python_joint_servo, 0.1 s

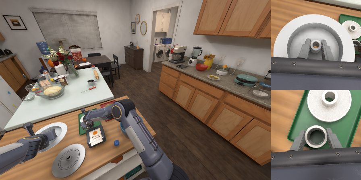R joints -20 67 5 66 134 -27 30, 671 68 48, 50 22 -84, 40 -92 0, 50. L joints -28 24 -34 113 54 -8 122, 575 259 195, 76 9 -65, 12 -99 -1, 25. Torso joints 575. Base. Camera 52 -42 728, 73 -40 -56, -48 -87 0
right.servo_j([-0.342, 1.174, 0.083, 1.158, 2.340, -0.464, 0.517])
right.gripper.move(0.050)
left.servo_j([-0.485, 0.414, -0.597, 1.978, 0.946, -0.146, 2.133])
left.gripper.move(0.025)
torso.move(0.575)
base.move(0.000, 0.000, 0.000)

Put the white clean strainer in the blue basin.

right.servo_j([-0.340, 1.152, 0.100, 1.157, 2.345, -0.490, 0.504])
right.gripper.move(0.040)
left.servo_j([-0.485, 0.412, -0.597, 1.979, 0.945, -0.147, 2.133])
left.gripper.move(0.000)
